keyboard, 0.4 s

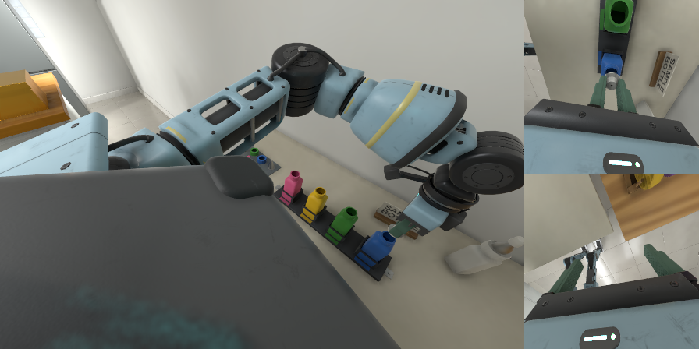R 412 307 -253, 1 100 0, 52 -1 -85, 110. L 317 377 187, -1 100 1, 80 0 60, 19. Base. Head 58 47. Camera 559, 0 73 69, 100 0 0

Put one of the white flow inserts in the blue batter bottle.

L> f25 q14 x6
